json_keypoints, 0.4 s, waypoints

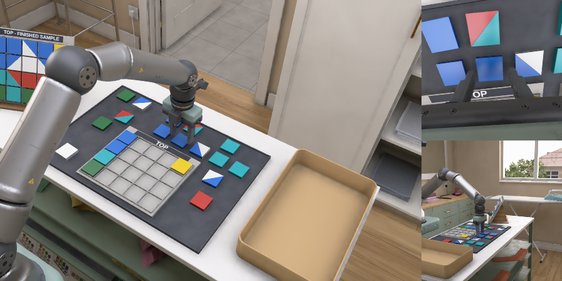R 657 -35 901, 0 0 -100, -5 -100 0, 54. Base. Camera -135 -557 1818, 63 33 -70, 53 -85 7
{"arm": {"points": [657.5, -34.9, 1020.8, 659.3, 1.9, 900.7, 655.6, -72.1, 900.8]}, "base": [0.0, 0.0, 0.000]}

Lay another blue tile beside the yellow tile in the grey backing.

{"arm": {"points": [660.0, -33.0, 1018.7, 662.5, 4.0, 898.7, 658.5, -70.1, 898.7]}, "base": [0.1, 0.1, 0.000]}
